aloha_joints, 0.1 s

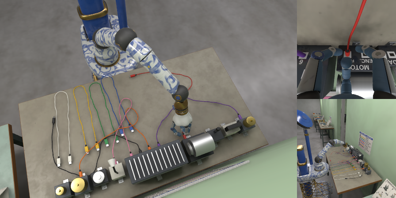R joints -18 41 13 77 -38 38 -9, 694 235 50, 55 -1 -84, 42 87 27, 34, tips 0 -20 142, 30 17 147, 18 -10 95. Torso joints 401. Base. Camera 866 -42 1086, -37 16 -92, 34 94 2
[-0.306, 0.710, 0.225, 1.346, -0.664, 0.658, -0.163, 0.24, 0.000, -0.020, 0.142, 0.030, 0.017, 0.147, 0.018, -0.010, 0.095, 0.401, 0.000, 0.000, 0.000]

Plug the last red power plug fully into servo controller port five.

[-0.306, 0.636, 0.237, 1.396, -0.648, 0.686, -0.165, 0.24, 0.000, -0.020, 0.142, 0.030, 0.018, 0.146, 0.018, -0.010, 0.095, 0.401, 0.000, 0.000, 0.000]
